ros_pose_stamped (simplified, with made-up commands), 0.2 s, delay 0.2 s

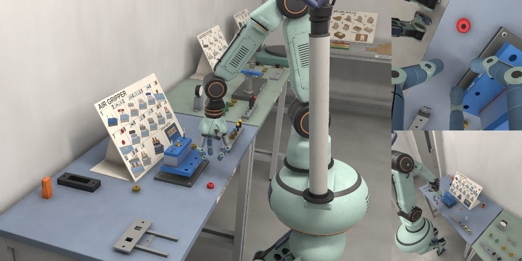R 266 100 100, -1 -1 -100, 100 -1 -1, 39, tips 0 -27 146, 24 13 147, -24 14 146. Base. Camera -96 1337 768, 30 -86 -41, -94 -34 3
pose: {position: {x: 0.2665, y: 0.0999, z: 0.1003}, orientation: {x: 0.711, y: 0.703, z: -0.010, w: 0.001}}
gripper: {position: 0.0386}
thumb: {thumb_x: 0.0000, thumb_y: -0.0270, thumb_z: 0.1462}
index: {index_x: 0.0240, index_y: 0.0134, index_z: 0.1467}
middle: {middle_x: -0.0236, middle_y: 0.0136, middle_z: 0.1465}
base: {forward: 0.0000, left: 0.0000, turn_left: 0.000}

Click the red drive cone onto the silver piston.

pose: {position: {x: 0.2537, y: 0.1425, z: 0.0447}, orientation: {x: 0.711, y: 0.703, z: -0.006, w: -0.002}}
thumb: {thumb_x: 0.0000, thumb_y: -0.0271, thumb_z: 0.1462}
index: {index_x: 0.0242, index_y: 0.0134, index_z: 0.1467}
middle: {middle_x: -0.0243, middle_y: 0.0135, middle_z: 0.1464}
